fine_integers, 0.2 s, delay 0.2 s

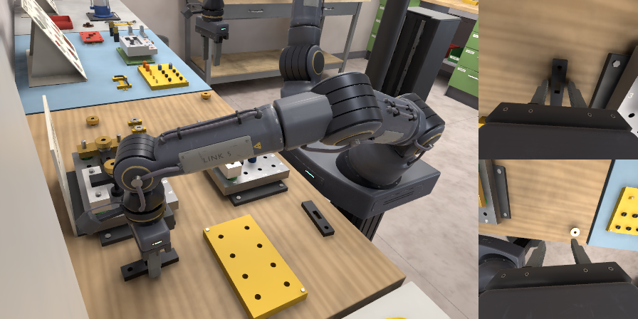R 285 -382 171, 0 0 -100, 22 -98 0, 51. L 651 184 14, 0 0 -100, 4 -100 0, 40. Base. Camera 733 600 540, -42 -70 -57, -88 46 8
28541,-38168,17104,31217,3457,-21,5053,65132,18367,1429,-31397,-641,54,3966,0,0,0

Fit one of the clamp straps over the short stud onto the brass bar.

28546,-38179,17107,31213,3458,-14,5053,65180,18342,1343,-31397,-639,26,0,24,-11,-1
